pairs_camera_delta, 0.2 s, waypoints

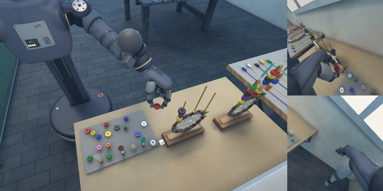R -519 71 354, -2 64 77, 41 71 -57, 96, tips 15 -12 123, 21 106 124, 4 106 125, -13 107 122, -28 104 102. L 47 32 510, -7 85 51, -99 -13 8, 8, tips 15 -30 124, 15 -63 125, 7 -44 63, -10 -41 57, -22 -41 52. Base. Camera 1362, 2 -63 -77

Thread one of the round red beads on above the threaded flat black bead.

R: position x=+0 y=+0 z=+0 thumb thumb_x=+0 thumb_y=+0 thumb_z=+0 | L: position x=+41 y=-27 z=-26 rotation rx=-0.1 ry=+0.1 rz=-0.2 grip=-8 thumb thumb_x=+1 thumb_y=-9 thumb_z=-2 index index_x=+1 index_y=+8 index_z=-2 middle middle_x=+0 middle_y=+0 middle_z=-1 ring ring_x=+0 ring_y=-1 ring_z=-1 little little_x=+0 little_y=+0 little_z=+0 | base forward=+0 left=+0 turn_left=+0.0
